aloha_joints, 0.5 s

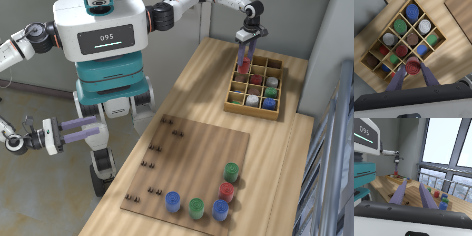R joints 66 69 -90 102 -1 58 -114, 398 -114 1041, -3 100 0, 100 3 0, 44. L joints 98 134 -91 111 -93 96 -3, 118 613 948, 0 -1 -100, 34 -94 1, 52. Torso joints 379. Base. Camera 1249 -84 1935, -65 21 -73, 31 95 0
[1.705, 2.335, -1.591, 1.930, -1.623, 1.676, -0.058, 0.41, 1.146, 1.198, -1.573, 1.788, -0.017, 1.012, -1.990, 0.35, 0.379, 0.000, 0.000, 0.000]

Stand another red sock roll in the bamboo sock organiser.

[1.679, 2.467, -1.560, 1.663, -1.644, 1.657, -0.416, 0.39, 1.148, 1.199, -1.573, 1.789, -0.017, 1.011, -1.987, 0.35, 0.378, 0.000, 0.000, 0.000]
